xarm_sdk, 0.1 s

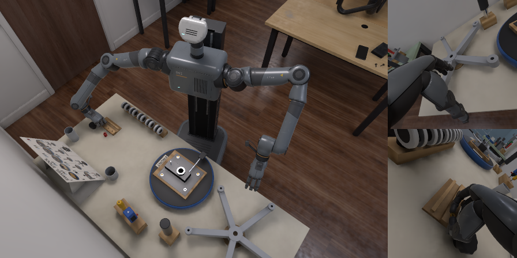R 285 -601 19, -1 0 -100, 25 97 0, 1, tips 17 33 107, 25 57 108, 6 44 72, -13 40 65. L 420 426 201, -1 0 -100, -100 0 1, 96, tips 17 13 122, 29 -106 123, 6 -107 125, -18 -107 121. Base. Camera 1021 329 1516, -50 -18 -84, -33 94 -1
right.set_servo_cartesian([285.4, -601.1, 19.2, -179.9, -0.5, 165.7])
right.set_gripper_position(10)
right.move_thumb(17.2, 32.8, 106.7)
right.move_index(24.8, 56.7, 108.1)
right.move_middle(5.6, 44.0, 72.0)
right.move_ring(-13.2, 40.2, 64.5)
left.set_servo_cartesian([420.0, 426.4, 201.0, 179.7, 0.1, -90.1])
left.set_gripper_position(850)
left.move_thumb(16.9, 12.6, 122.0)
left.move_index(29.1, -106.0, 123.5)
left.move_middle(5.6, -106.9, 124.6)
left.move_ring(-18.0, -107.0, 121.0)
base.move(0.0, 0.0, 0.0)

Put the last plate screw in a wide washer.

right.set_servo_cartesian([285.1, -600.9, 18.7, -179.9, -0.5, 165.7])
right.set_gripper_position(0)
right.move_thumb(17.2, 34.9, 107.0)
right.move_index(24.9, 56.2, 107.9)
right.move_middle(5.6, 44.0, 71.6)
right.move_ring(-13.1, 40.2, 64.4)
left.set_servo_cartesian([420.0, 426.4, 201.1, 179.7, 0.1, -90.1])
